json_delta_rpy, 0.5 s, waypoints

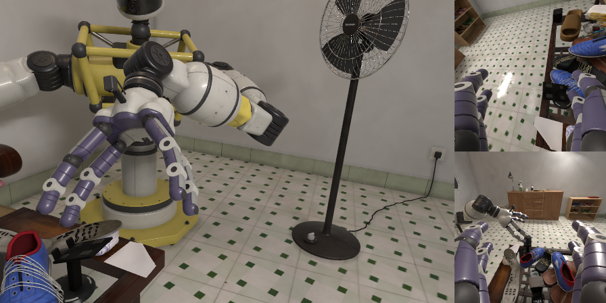R 859 -457 383, 52 84 -12, 85 -53 1, 202, tips 29 -117 235, 29 116 235, -29 116 235, -29 -116 235. L 1035 -95 193, 76 -21 -62, -44 -86 -25, 202, tips 29 117 235, 29 -117 235, -29 -117 235, -29 117 235. Camera 1561 -92 457, -90 31 -30, 31 95 7

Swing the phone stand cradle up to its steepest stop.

{"right": {"position": {"x": 0.1, "y": 0.0, "z": 0.0}}, "left": {"position": {"x": 5.0, "y": 0.4, "z": -27.5}, "rotation": {"roll": -0.2, "pitch": 0.0, "yaw": -0.3}, "thumb": {"thumb_x": 0.0, "thumb_y": 0.1, "thumb_z": -0.1}, "index": {"index_x": 0.0, "index_y": -0.1, "index_z": -0.1}, "middle": {"middle_x": 0.0, "middle_y": -0.1, "middle_z": -0.1}, "ring": {"ring_x": 0.0, "ring_y": 0.1, "ring_z": -0.1}}}
